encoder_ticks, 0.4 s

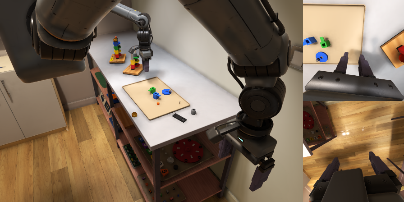R joints -15 124 -17 114 -46 16 120, 345 -524 258, 0 0 -100, 0 -100 0, 94. L joints 84 52 -110 87 -65 -3 117, 491 369 113, 0 0 -100, 13 99 0, 33. Torso joints 734. Base. Camera 23 -733 686, 34 75 -57, 90 -43 -3
1874,3454,1851,3349,1525,2235,3418,94,3003,2645,795,3040,1311,2019,3385,33,734,0,0,2048

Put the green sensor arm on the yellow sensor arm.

1886,3459,1847,3353,1522,2243,3418,94,2947,2538,806,3058,1333,1963,3671,33,728,0,0,2048
